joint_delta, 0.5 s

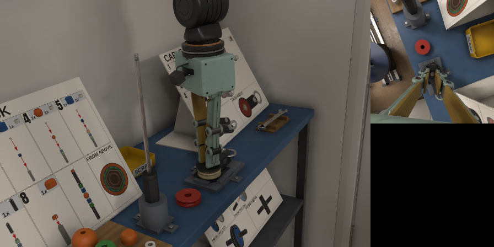R joints 17 41 111 0 28 101, 720 -206 68, 0 0 -100, 89 -45 0, 20. Torso joints 47. Camera 272 506 495, 54 -75 -38, -83 -56 -7

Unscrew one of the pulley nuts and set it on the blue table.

R500500500501501823480
